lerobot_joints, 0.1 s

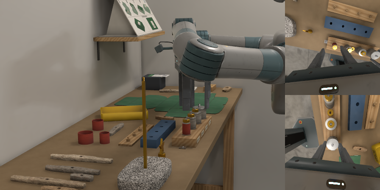R joints 92 10 -81 122 97 -97 -146, 407 39 886, 0 0 -100, 98 -21 0, 52. L joints 104 63 -82 135 -71 100 -84, 408 299 942, 0 0 -100, 37 -93 0, 67. Torso joints 563. Base. Camera 47 1859 1290, 31 -93 -19, -95 -31 -2
{"right_j1.pos": 92.2, "right_j2.pos": 10.4, "right_j3.pos": -80.8, "right_j4.pos": 121.6, "right_j5.pos": 96.7, "right_j6.pos": -97.0, "right_j7.pos": -146.3, "right_grip.pos": 40, "left_j1.pos": 104.1, "left_j2.pos": 63.0, "left_j3.pos": -82.3, "left_j4.pos": 135.4, "left_j5.pos": -71.0, "left_j6.pos": 99.5, "left_j7.pos": -84.0, "left_grip.pos": 52, "t1.pos": 563.5, "forward.pos": 0.0, "left.pos": 0.0, "turn_left.pos": 0.0}

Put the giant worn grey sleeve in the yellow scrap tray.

{"right_j1.pos": 92.3, "right_j2.pos": 10.3, "right_j3.pos": -80.8, "right_j4.pos": 121.5, "right_j5.pos": 96.7, "right_j6.pos": -97.1, "right_j7.pos": -146.3, "right_grip.pos": 32, "left_j1.pos": 104.1, "left_j2.pos": 63.1, "left_j3.pos": -82.3, "left_j4.pos": 135.4, "left_j5.pos": -71.0, "left_j6.pos": 99.5, "left_j7.pos": -84.1, "left_grip.pos": 52, "t1.pos": 563.5, "forward.pos": 0.0, "left.pos": -0.1, "turn_left.pos": 0.0}
